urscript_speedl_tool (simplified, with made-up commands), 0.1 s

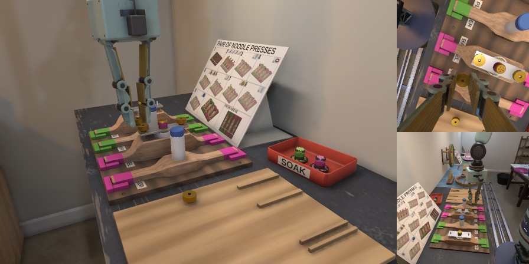R -147 196 614, 1 100 -2, 78 0 62, 25. Camera 329, -1 37 93, 100 3 0

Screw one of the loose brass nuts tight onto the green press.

speedl(in_tool([0.204, 0.111, -0.025, -0.01, 0.03, -1.38]), a=5)
rq_move(232)
